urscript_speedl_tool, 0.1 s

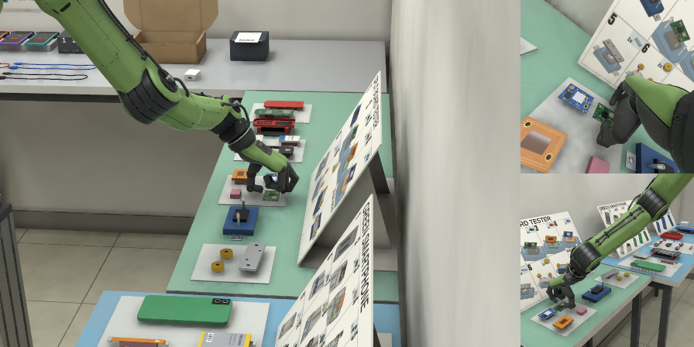R 9 863 1759, 0 100 0, 99 0 -13, 23, tips 16 21 106, 16 73 107, 6 44 74, -10 41 66. Base. Camera 869, -1 42 91, 100 2 0

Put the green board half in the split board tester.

speedl(in_tool([-0.003, 0.002, 0.027, 0.05, 0.01, 0.00]), a=5)
rq_move(194)
set_thumb([0.000, 0.000, 0.000])
set_index([0.000, 0.000, 0.000])
set_middle([0.000, 0.000, 0.000])
set_ring([0.000, 0.000, 0.000])
set_base([0.000, 0.000, 0.00])
